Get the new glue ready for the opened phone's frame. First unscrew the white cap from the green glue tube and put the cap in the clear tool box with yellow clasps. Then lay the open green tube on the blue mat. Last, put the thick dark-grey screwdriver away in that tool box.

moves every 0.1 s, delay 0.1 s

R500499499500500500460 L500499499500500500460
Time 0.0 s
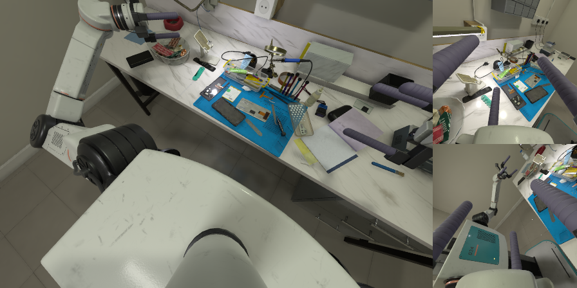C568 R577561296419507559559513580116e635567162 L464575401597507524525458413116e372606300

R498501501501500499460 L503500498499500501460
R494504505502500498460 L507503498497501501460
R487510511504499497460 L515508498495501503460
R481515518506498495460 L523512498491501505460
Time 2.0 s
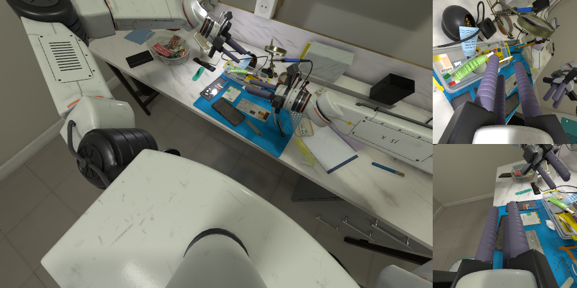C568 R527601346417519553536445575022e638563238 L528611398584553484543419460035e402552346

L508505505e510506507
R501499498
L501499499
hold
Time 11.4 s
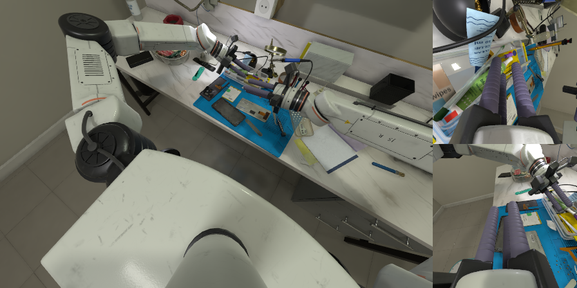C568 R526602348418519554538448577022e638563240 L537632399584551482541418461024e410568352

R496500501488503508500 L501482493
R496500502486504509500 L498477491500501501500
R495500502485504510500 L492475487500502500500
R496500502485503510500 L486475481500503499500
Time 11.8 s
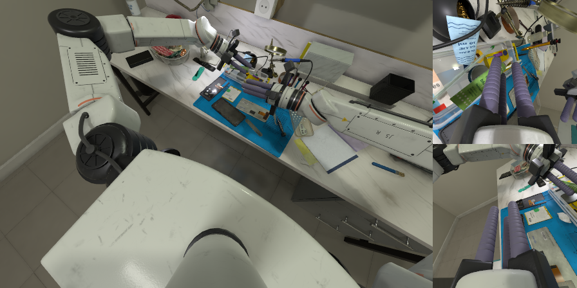C568 R524602349418520554546466582022e637562242 L537626397584551483541418460024e408565351

R496500501485503510500 L478477474499504499500
R495500501485504510500 L472480469499505499500
R495501502485504510500 L469483465499505499500
R496500502485504510500 L467484463499506499500
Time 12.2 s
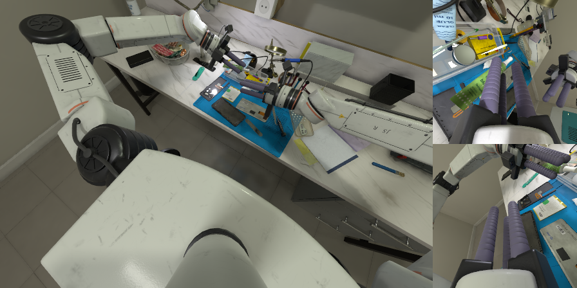C568 R522603350418520554554498584022e635560245 L526615384584550478538417458024e396564343

R496500502486504510500 L466485462499506498500
R496501502486504510500 L467485463498506498500
R496501502485503510500 L471487468498506499500
R496500502485503510500 L476489473499505500500
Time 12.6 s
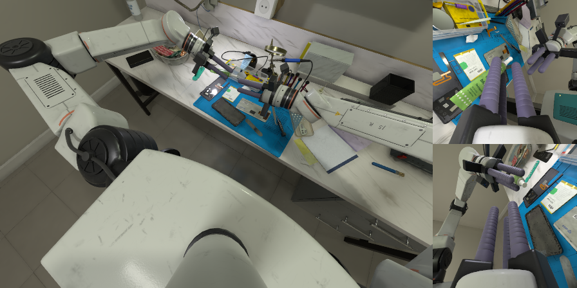C568 R520604352418519554557526578022e634560247 L512609369583547471532416457024e382570330

R496500502485504510500 L483492480499504500500
R496500502486504509500 L489494487
R497500502487503508500 L495497494
R497500501489503507500 L499499497
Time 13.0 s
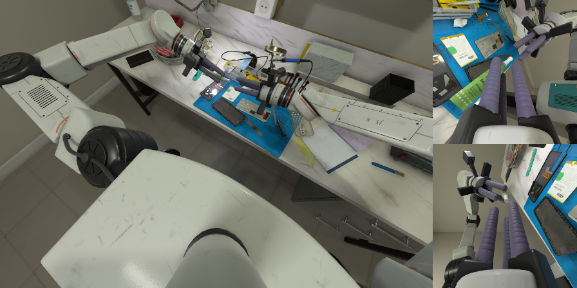C568 R518604353418520554555551566022e633558250 L505606362582546467530415456024e376574322

R497500500493502505500
R498499499496501504500
hold
R501499499499500500500
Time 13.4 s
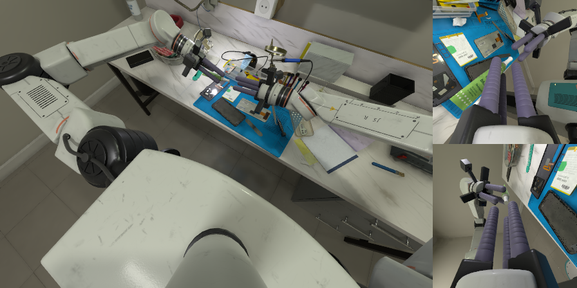C568 R517604354418519554553561559022e632558251 L505606361582546467530415456024e375574322

hold
hold
R500499498
hold
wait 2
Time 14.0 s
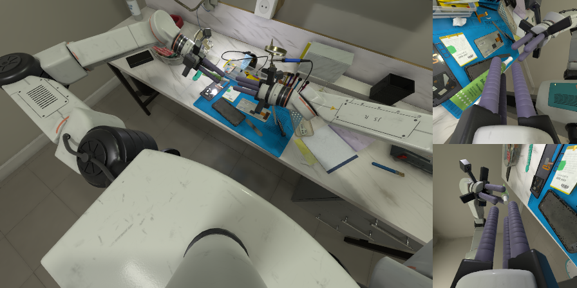C568 R517604354418520554553562558022e631557251 L505606361582546467530415456024e375574322

R500499499
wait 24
R499499499499501501497
R498499500497501503500
R498500501494501505500
R497501501491502507500
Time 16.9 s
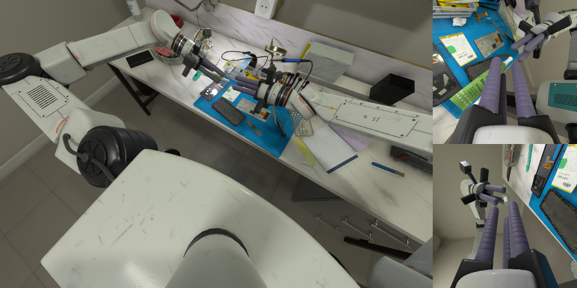C568 R516604354418519554552565556022e631557252 L505606361582546467530415456024e375574322

R495501502489502509500
R494501503487502510500
R493501503487503511500
R493501503487503511500
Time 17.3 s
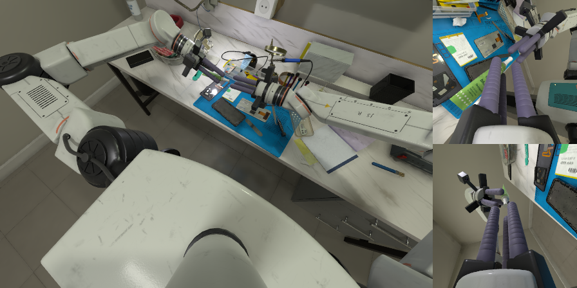C568 R514605356417518553543581540019e629557255 L505606361582546467530415456024e375574322

R494502503487503510500
R494501503488503510500
R494501503489502509500
R493500504492501506500
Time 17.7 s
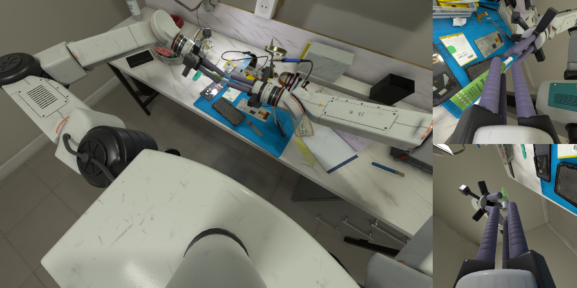C568 R511607358417515554530593521019e628560258 L505606361582546467530415456024e376574322

R493500504495501503500
R494500503498501502500
R495500501
R497500500500500500500
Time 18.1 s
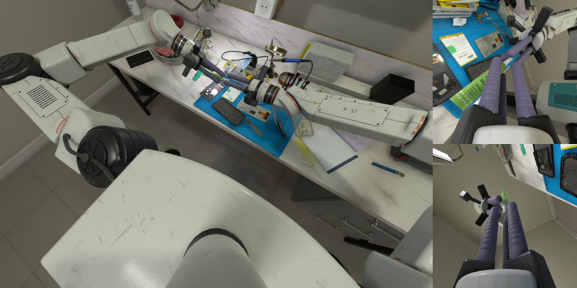C568 R509607360417515553526595515019e626561260 L505606361582546467530415456024e376574322

hold
hold
R501499499500500500481
hold
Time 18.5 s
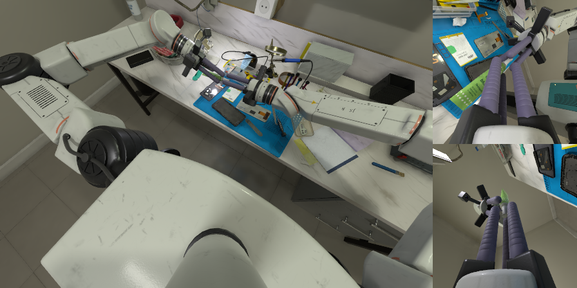C568 R508607360417515553526595514019e625561261 L505606361582546467530415456024e376574322

hold
hold
R500499498
hold
hold
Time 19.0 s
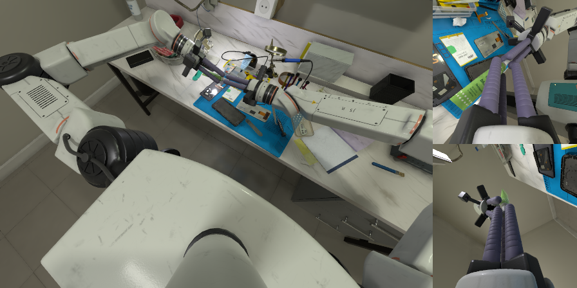C568 R508607360417515553526596514008e625561261 L505606361582546467530415456024e375574322

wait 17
R500499499502500499500
R500499499508499495500
R500499498516497490500
R500499498522496486500
